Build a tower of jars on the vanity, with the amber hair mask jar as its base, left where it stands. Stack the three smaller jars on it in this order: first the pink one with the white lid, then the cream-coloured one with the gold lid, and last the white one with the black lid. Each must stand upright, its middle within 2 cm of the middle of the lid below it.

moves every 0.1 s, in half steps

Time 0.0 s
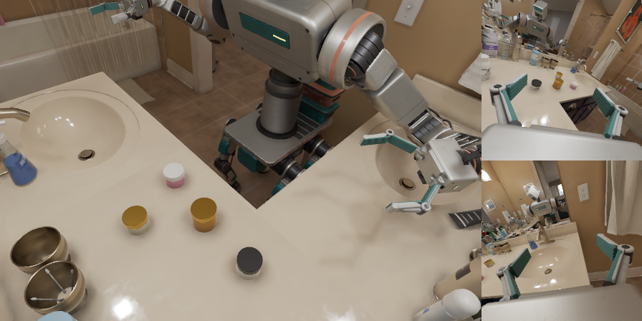C546 R375600522436507424424508564144e477643608 L573601342401507489488480597144e657637421

L500500500500500500460
L476502504501500494460
L441508510501498484460
L402512520501496471460
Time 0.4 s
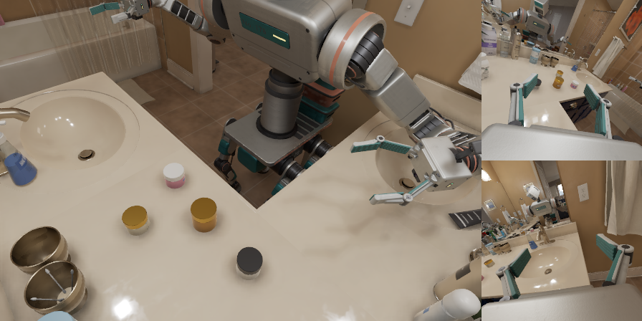C546 R375600522436507424424508564144e477643608 L567602343401512489487480597104e658636419

L381514528502494463483
L374512535503494457500
L375510539504494453500
L380510544504494453500
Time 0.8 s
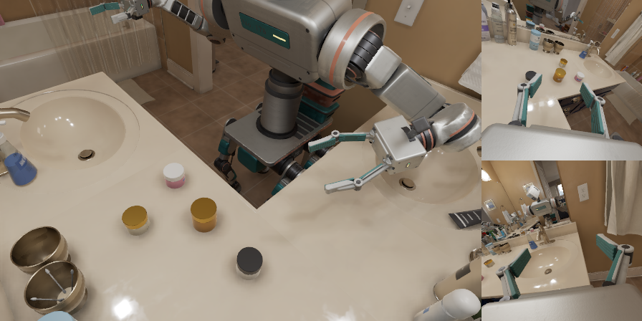C546 R375600522436507424424508565144e477643608 L549604347407534487480482596092e662623407

L384508546502494453500
L390508547502494453500
L392506546503494455500
L396506548503492455500
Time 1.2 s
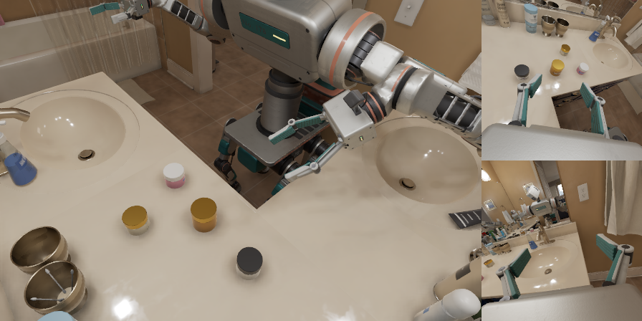C546 R375600522436507424424508565144e477643608 L529605355421559485472486595092e657600381

L399506549503492457500
L401506551503494457500
L401506551503494459500
L399506553503494459500e308354420
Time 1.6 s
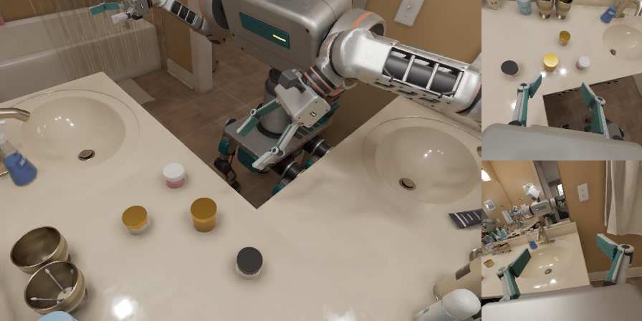C546 R375600522436507424424508565144e477643608 L510607364442580484465493593092e633571358

L392508558503494459500e290372442
L385512564504496461500e277392466
L379516567503498469500e289412488
L378518569501498480500e312438505
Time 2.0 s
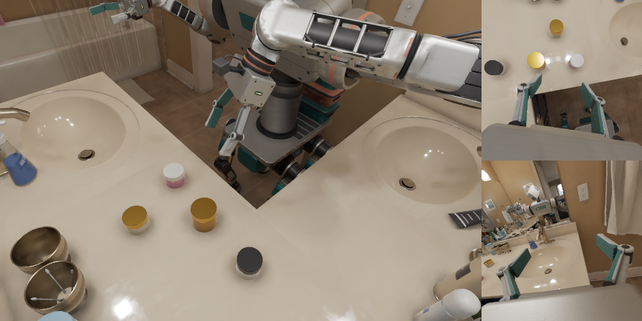C546 R375600522436507424424508565144e477643608 L493608372460590485461499592092e597550350

L377526567e334464513
L380534560e353484518
L394552546e377510514
L412562531e402534506
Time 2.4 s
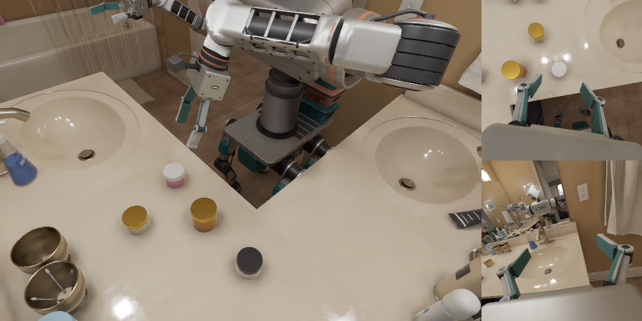C546 R375600522436508424424508565144e477643608 L470615383464592484461501592092e569546353

L446550515e441540498
L475526506e475526496
Le501508496
hold
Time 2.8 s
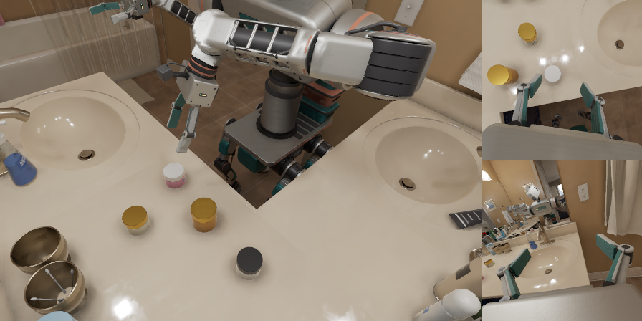C546 R375600522436507424424508565144e477643608 L465620385464592484461500592092e561550353

hold
hold
L500500500
L497518492
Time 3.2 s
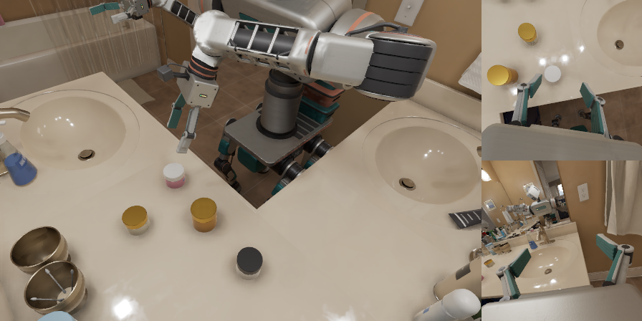C546 R375600522436507424424508564144e477643608 L465620385463592484461500592092e561551353

L495554483500498500500
L493590471500494500500
L492612465500492500500e487562484
L488610465e485568484
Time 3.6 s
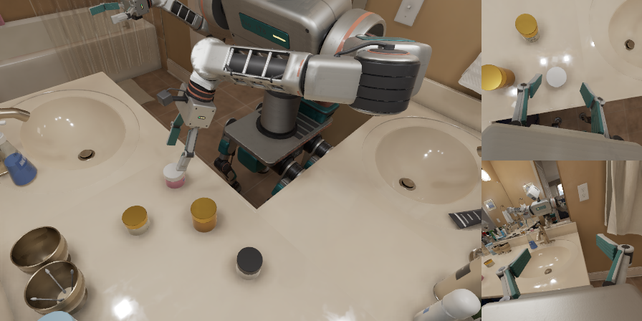C546 R375600522436507424424508564144e477643608 L464635380464592483458500591092e560556351

L487600472500496500500e486572486
L486582478500498500476e488568488
L488562486e490562491
L490540491e495546495
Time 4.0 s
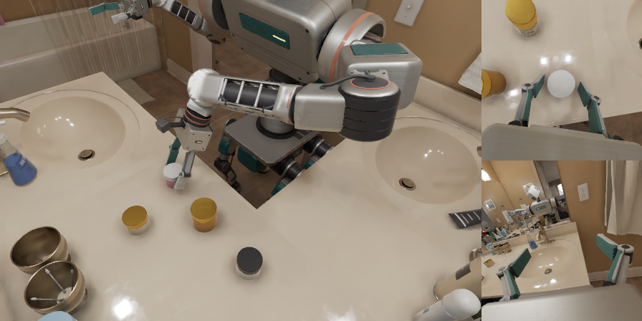C546 R375600522436507424424508564144e477643608 L462649376465592483457500590070e557568349

L493520495
hold
hold
L500500500500500500460
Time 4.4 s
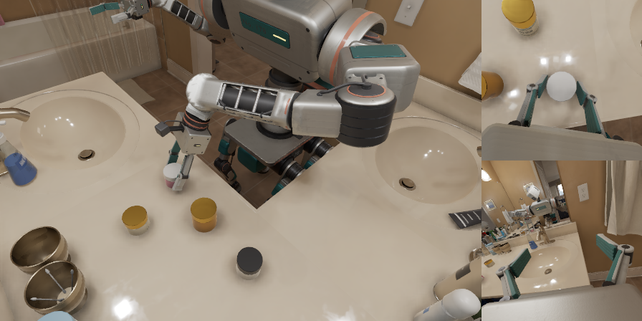C546 R375600522436507424424508564144e477643608 L461650376464592483457500590064e557572349

L500500500500500500460
L500500500500500500460
L500500500500500500490
L502484498500500500490
L503456495500500500490
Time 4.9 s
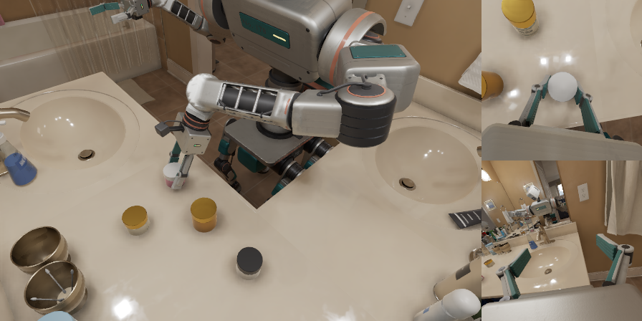C546 R375600522436507424424508564144e477643608 L461650376464592483457500590053e557571349

L511428482
L525414466e549460492
L530428461
L521458470
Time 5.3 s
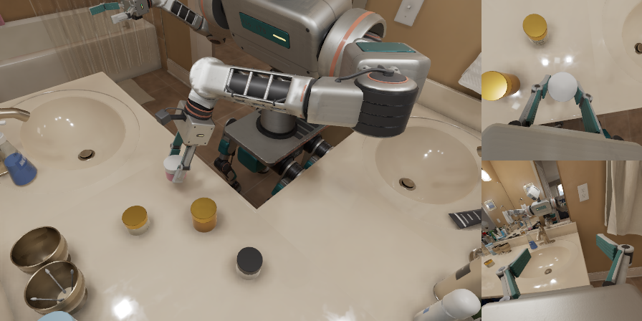C546 R375600522436507424424508564144e477643608 L464638371464592483457500590053e564565348

hold
L502494498
L500498500
hold
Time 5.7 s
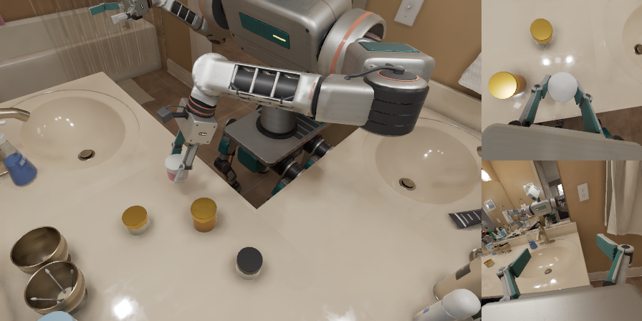C546 R375600522436507424424508564144e477643608 L466635370464592483457500590053e565564348

L510492486500494500500
L530480459500486500500
L551470429500474502500
L564468408500466500500e573490490
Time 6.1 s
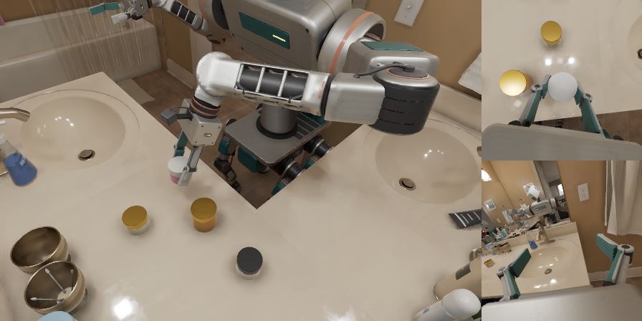C546 R375600522436507424424508564144e477643608 L470633364465592480451500587053e571562347

L567474404500462500500e572496492
L566484406500466498500e566502493
L558496420500474498500
L546512436500484500500
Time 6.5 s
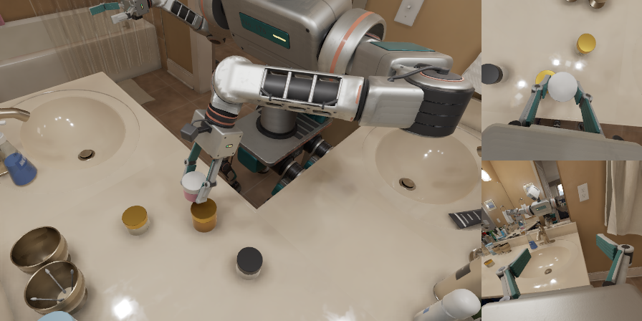C546 R375600522436507424424508564144e477643608 L481629348470592474435500576053e582562346

L531524454
L518528475
L508522489
L502514498
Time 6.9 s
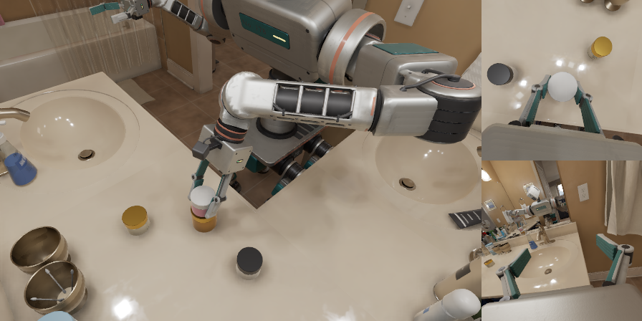C546 R375600522436507424424508564144e477643608 L485634342470592473432499573053e587565345

L500506500
hold
hold
hold
L500502500500500500538
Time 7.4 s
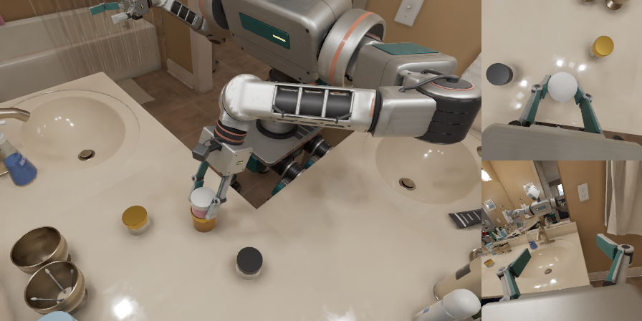C546 R375600522436507424424508564144e477643608 L485634342471592473432500573053e587565345

hold
hold
hold
hold
hold
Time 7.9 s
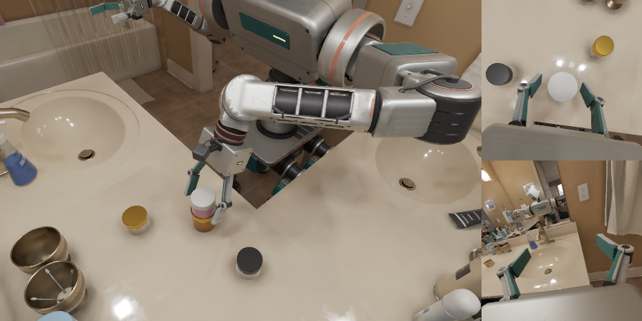C546 R375600522436507424424508564144e477643608 L485635342471592473432500573092e587565345

L503468504
L501438506500502500500
L483414509498514502500e503468508
L463418508497528505500e493478505
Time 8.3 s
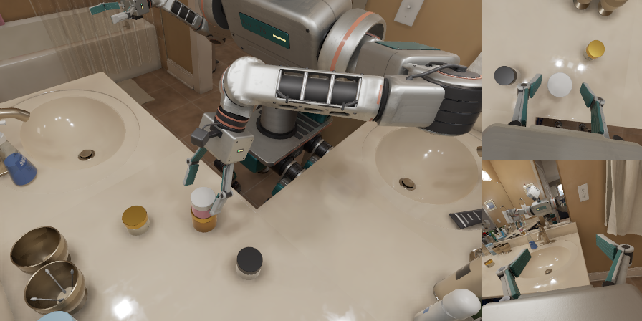C546 R375600522436507424424508564144e477643608 L484624343469591474435500576092e588561346

L438444504495538507500
L423470501495542509500
L415492498496544511500
L415508498496544511500
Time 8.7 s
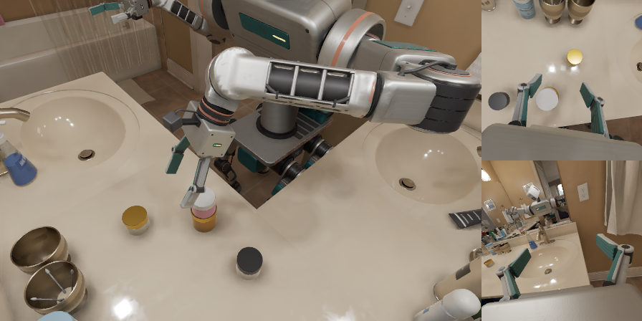C546 R375600522436507424424508564144e477643608 L473619343460589479453499588092e583560346

L416526496496544511500
L420536495495540509500e453540496
L442530495497526507500e467532497
hold
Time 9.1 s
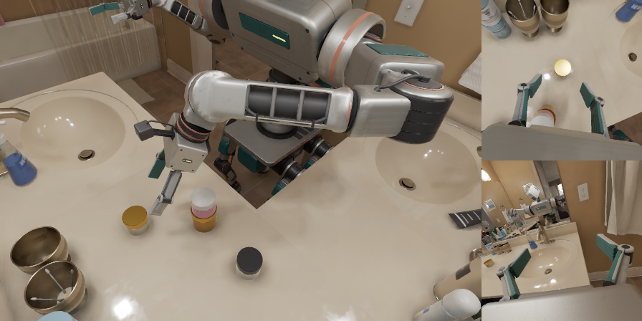C546 R375600522436507424424508564144e477643608 L460624342452587488475500597092e575566346

hold
L500500500
hold
hold
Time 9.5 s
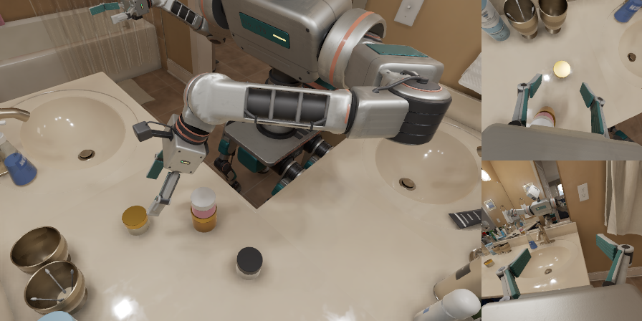C546 R375600522436507424424508564144e477643608 L459625342451587488476500597092e575566346

hold
L483530497e482498503
L464564492500502500500e462510504
L447594488e444528505
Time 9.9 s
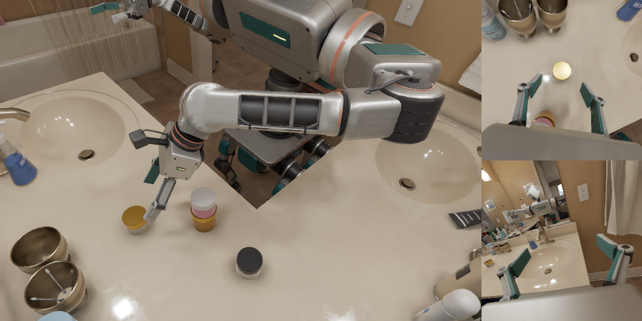C546 R375600522436507424424508565144e477643608 L455631341451587489477500597092e572566346

L443600485e440534506
L449590486e442530507
L456576489498498502476e449526508
L466558491
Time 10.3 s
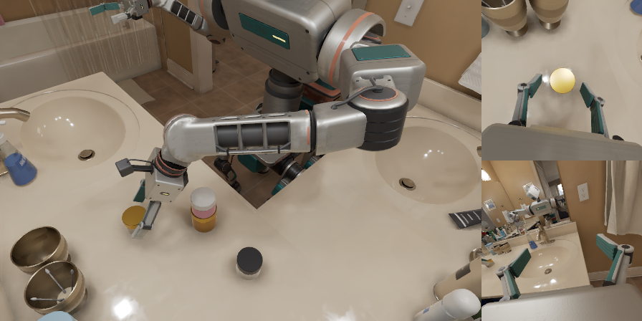C546 R375600522436508424424508565144e477643608 L447645339451587489477500597092e562572347

L477544494
L487526496
L494512499
L498502500500500500500
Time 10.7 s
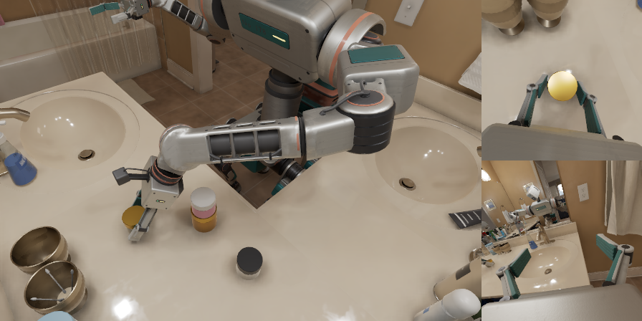C546 R375600522436507424424508564144e477643608 L444650339451586488476500597068e558575348

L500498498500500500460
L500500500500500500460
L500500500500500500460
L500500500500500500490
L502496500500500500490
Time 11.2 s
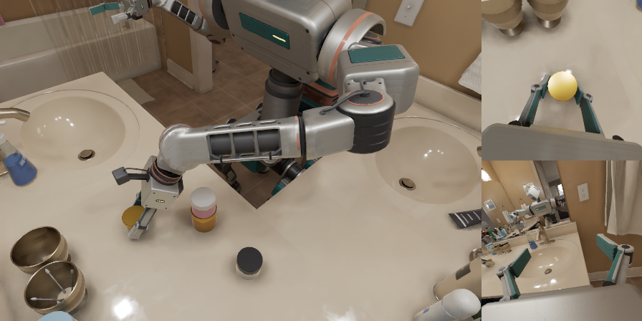C546 R375600522436507424424508564144e477643608 L444650339451586488476500597055e558574348

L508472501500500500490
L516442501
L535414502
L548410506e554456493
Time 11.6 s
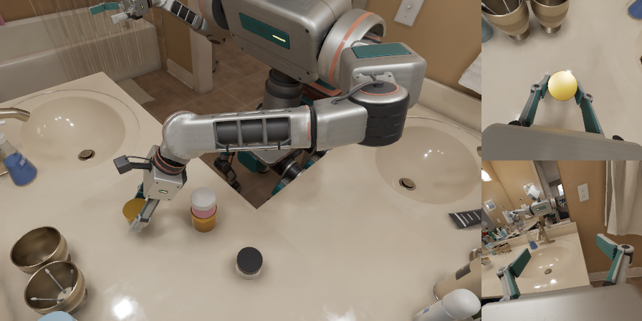C546 R375600522436507424424508564144e477643608 L447642339451586488476500597056e561570347

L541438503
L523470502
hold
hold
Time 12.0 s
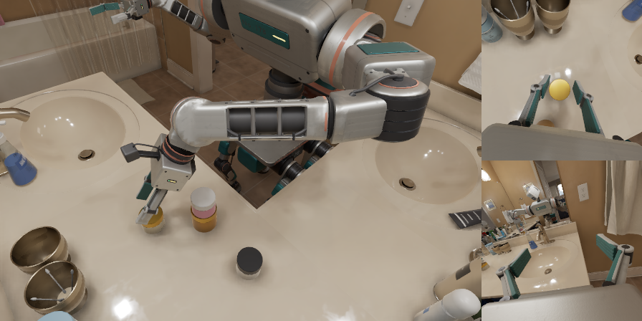C546 R375601522436507424424508564144e477643608 L452635339451586488476500597056e567566347

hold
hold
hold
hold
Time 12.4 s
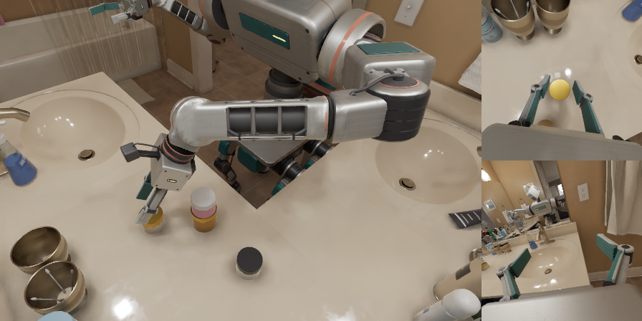C546 R375600522436507424424508564144e477643608 L452635339451586488476500597049e567566347

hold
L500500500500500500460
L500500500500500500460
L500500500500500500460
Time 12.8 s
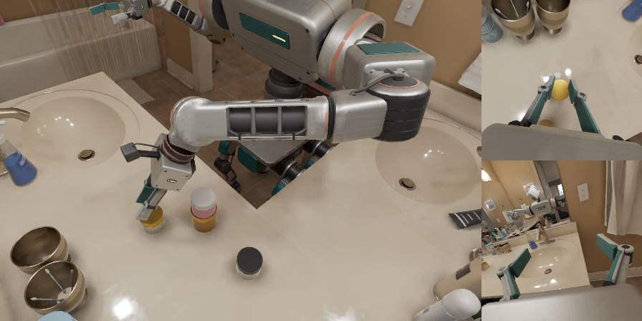C546 R375600522436507424424508564144e477643608 L452635339451586488476500597022e567566347

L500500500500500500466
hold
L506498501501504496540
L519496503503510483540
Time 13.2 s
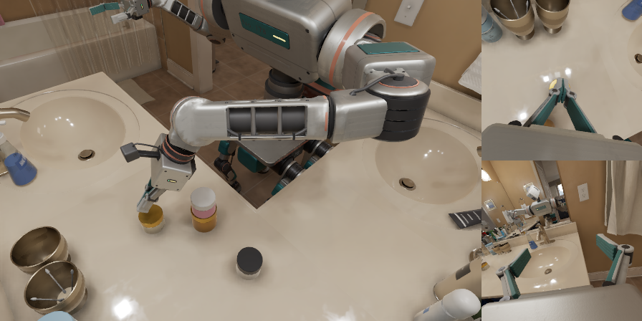C546 R375600522436507424424508564144e477643608 L452635339452587489478500597005e567566347

L533492505504516473540
L540490508504520465540
L538490508505518467540
L525494504504512477540
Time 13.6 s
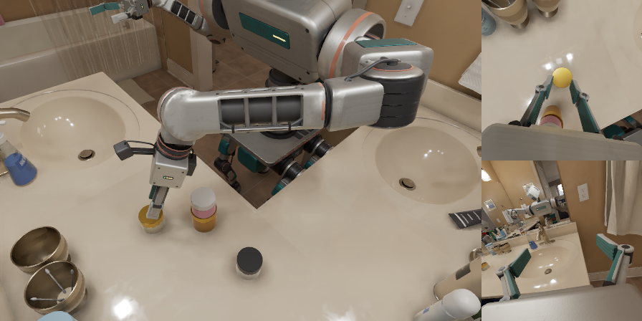C546 R375600522436507424424508564144e477643608 L458633340468595496488500599049e564561349

L512496502502506489540
L504500499502502498532
hold
L500500500500500500500
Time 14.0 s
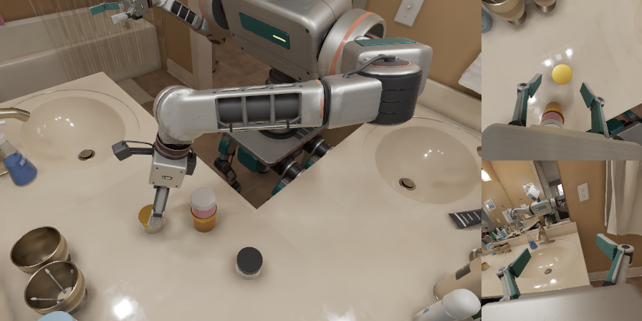C546 R375600522436507424424508564144e477643608 L459633341470595497490500599092e562560349

hold
hold
hold
L490534500
L482566499
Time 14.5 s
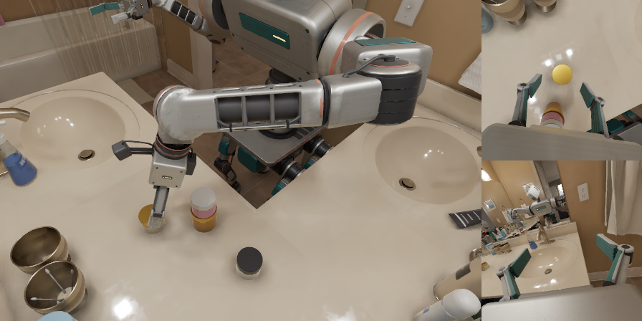C546 R375600522436507424424508564144e477643608 L459633340470595497490500599092e562560349

L477588498e471552497
L477580496500500500476e475568494
L481560497e485570494
L488546498e491564495
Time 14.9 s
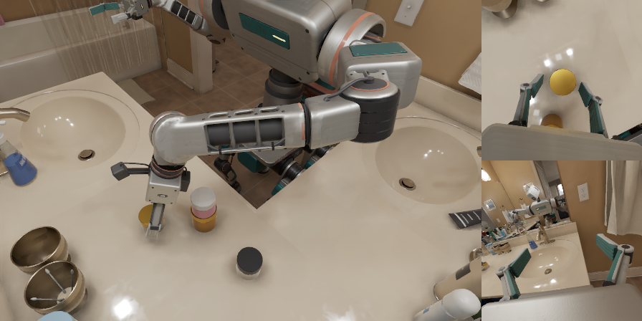C546 R375600522436507424424508564144e477643608 L456646340471596497490500599085e557571349

L492528499e495542497
hold
hold
L500500500500500500460
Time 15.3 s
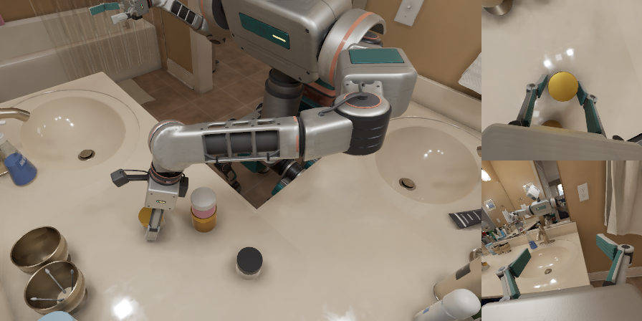C546 R375600522436507424424508564144e477643608 L454651340471596497490500599068e557576348

L500498500500500500460
L500500500500500500460
L500500500500500500460
L500500500500500500490
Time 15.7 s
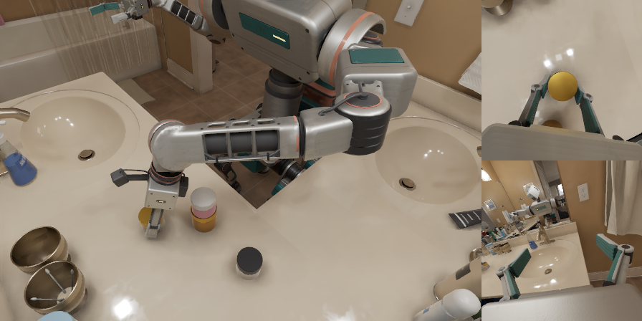C546 R375600522436507424424508564144e477643608 L454651340471596497490500599055e557576348

L500500500500500500490
L500496500500500500490
L500470500
L502438502
L506406501e512452502
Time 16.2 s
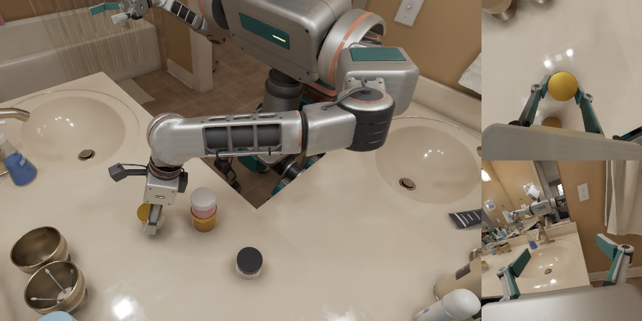C546 R375600522436507424424508564144e477643608 L454645340470595497490500599055e557573348

L512398502e517450503
L510426500
hold
L502490502
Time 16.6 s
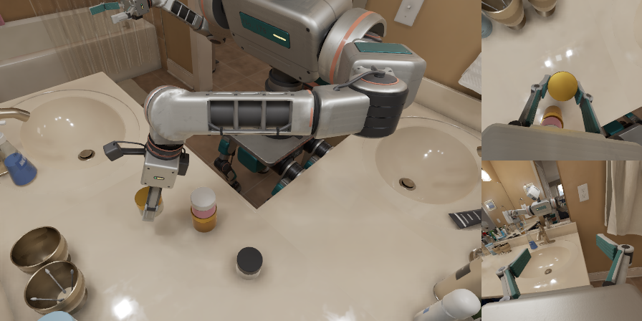C546 R375600522436507424424508564144e477643608 L456633340471596497490500599055e559566349

hold
L500498500
hold
hold
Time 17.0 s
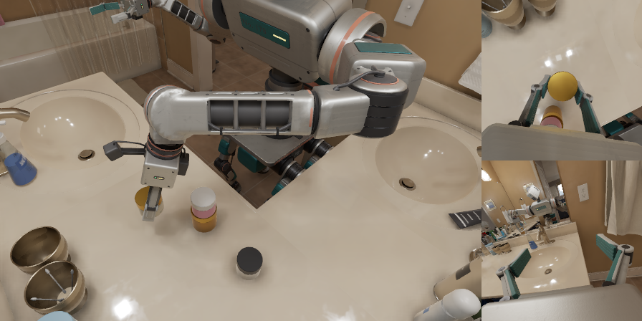C546 R375600522436507424424508564144e477643608 L456633340471596497490500599055e559566349

L512470500500486500500
L527440502500470500500
L545418503500458500500e542454499
L558428505500454500500
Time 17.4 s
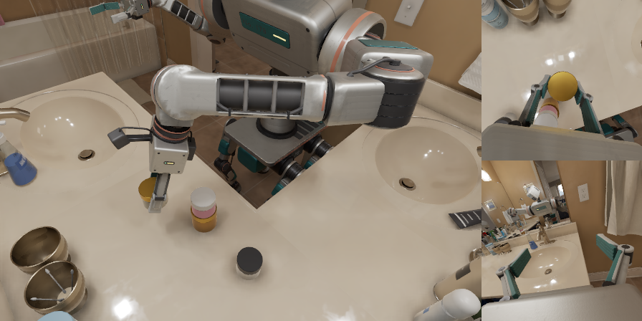C546 R375600522436507424424508564144e477643608 L461623341471595492473500596055e563561349

L565448503500454500500
L574462504500454498500
L584472506500456498500
L592486507502458498500e574488494
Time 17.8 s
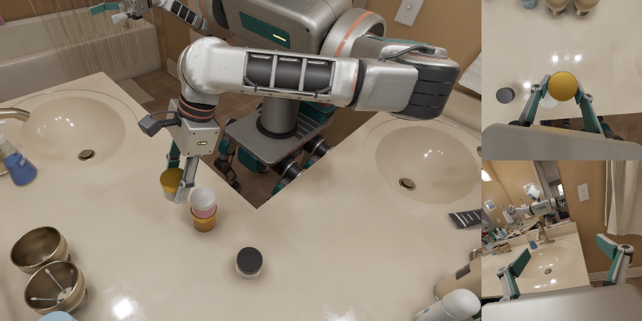C546 R375600522436507424424508564144e477643608 L474617342474595484448500585055e573556348

L586508506502470500500e569508491
L570526505502482500500
L545532505
L523532502
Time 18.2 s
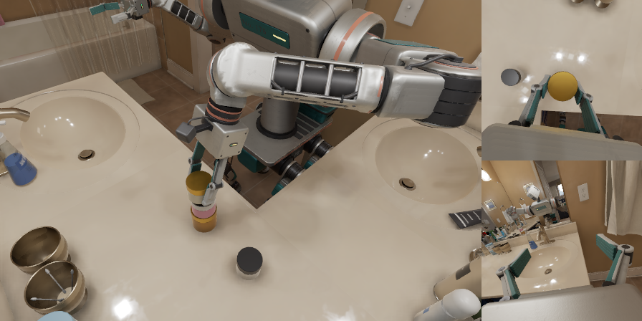C546 R375600522436507424424508564144e477643608 L485621343476595482439500579055e584558347

L508520501
hold
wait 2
L500502500500500500537
hold
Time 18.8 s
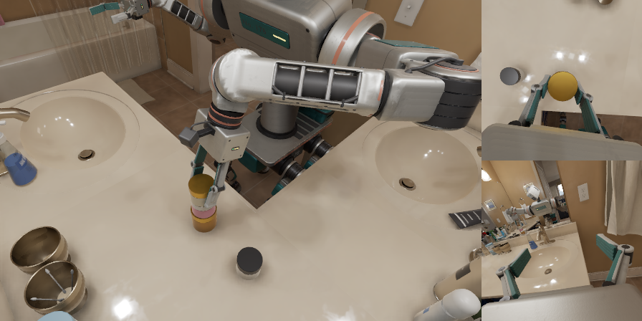C546 R375600522436507424424508564144e477643608 L486622343476595482439500579055e585559347

hold
hold
hold
hold
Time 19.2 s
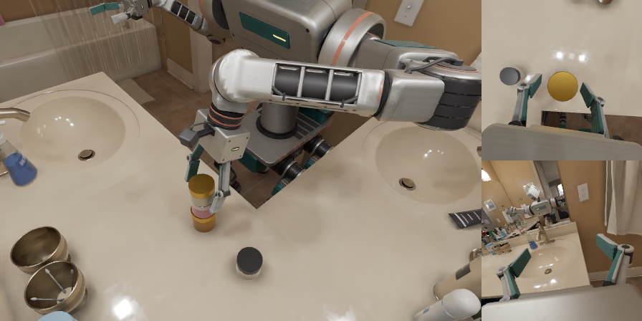C546 R375600522436507424424508564144e477643608 L486623343476595482439500579092e585559347

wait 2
L504466501
L512432502
L532400497498492502500e529458514
L557400487496484503500e549462514
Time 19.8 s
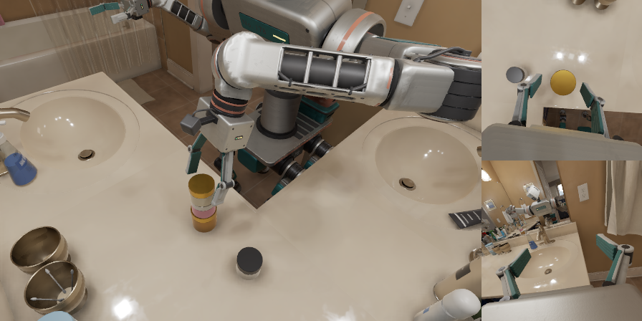C546 R375600522436507424424508564144e477643608 L488614343476595481438500579092e587555348

L586432470495474505500e581484511
L608472452493466505500e601510508
L620512442491462506500e610536506
L617540438491462506500
